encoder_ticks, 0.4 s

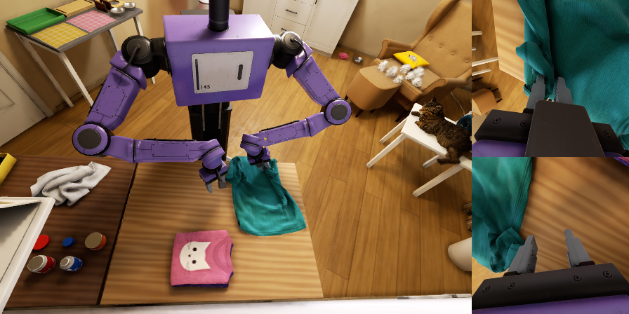R joints 60 40 88 121 -99 -94 -89, 368 -67 104, 11 8 -99, 37 -93 -3, 48. L joints 65 36 61 121 -96 -117 125, 284 193 31, 10 46 -88, -20 -86 -47, 21. Torso joints 808. Base. Camera 743 -157 883, -52 22 -82, 25 96 10
2732,2499,3045,3420,926,977,1032,48,2784,2463,2745,3422,958,719,3472,21,808,0,0,2048

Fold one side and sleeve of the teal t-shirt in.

2732,2499,3045,3420,926,977,1032,48,2789,2463,2745,3427,965,714,3475,24,808,0,0,2048
